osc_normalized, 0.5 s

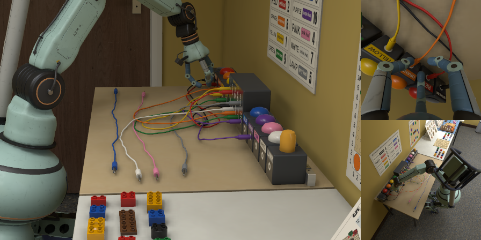R 591 108 801, 33 -12 -94, 12 99 -9, 32, tips 0 -24 146, 21 12 147, -20 12 146. Base. Camera -372 -1710 1292, 41 86 -29, 90 -43 1

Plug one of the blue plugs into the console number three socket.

[-0.379, 0.250, 0.075, -0.116, 0.169, 0.480, 0.56, 0.000, 0.000, 0.000, 0.000, 0.000, 0.000, 0.000, 0.000, 0.000, 0.000, 0.000, 0.000]
